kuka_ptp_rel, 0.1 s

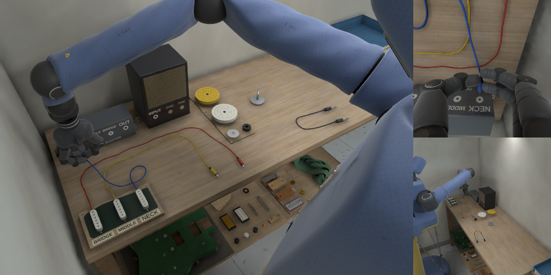R joints 104 -10 -113 72 -70 12 96, 815 273 49, 15 -3 -99, 22 98 0, 0, tips 0 -15 159, 15 5 160, -15 11 160. Torso joints 652. Base. Camera 48 430 821, 52 -48 -71, -68 -74 0

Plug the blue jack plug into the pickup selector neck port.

PTP_REL {A1 -0.10, A2 0.03, A3 0.13, A4 -0.03, A5 -0.12, A6 -0.12, A7 -0.07}
GRIP(0.0)
